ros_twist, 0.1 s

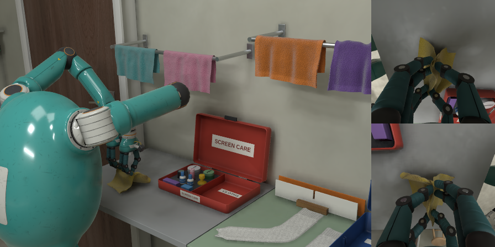R 366 23 85, 0 3 -100, -100 -2 0, 0, tips 0 -6 146, 12 9 146, -12 9 147. L 372 104 87, 1 -3 -100, 100 1 1, 0, tips 0 11 145, 12 -8 146, -12 -5 146. Base. Camera -788 -1342 846, 70 64 -31, 67 -74 -4

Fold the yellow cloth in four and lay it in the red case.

right_twist: {linear: {x: -0.015, y: -0.023, z: 0.075}, angular: {x: 0.02, y: -0.04, z: -0.06}}
right_gripper: {position: 0.000}
right_thumb: {thumb_x: 0.000, thumb_y: 0.000, thumb_z: 0.000}
right_index: {index_x: 0.000, index_y: 0.000, index_z: 0.000}
right_middle: {middle_x: 0.000, middle_y: 0.000, middle_z: 0.000}
left_twist: {linear: {x: -0.006, y: -0.016, z: 0.080}, angular: {x: -0.01, y: -0.01, z: -0.07}}
left_gripper: {position: 0.000}
left_thumb: {thumb_x: 0.000, thumb_y: 0.000, thumb_z: 0.000}
left_index: {index_x: 0.000, index_y: 0.000, index_z: 0.000}
left_middle: {middle_x: 0.000, middle_y: 0.000, middle_z: 0.000}
cmd_vel: {linear: {x: 0.000, y: 0.000}, angular: {z: 0.00}}
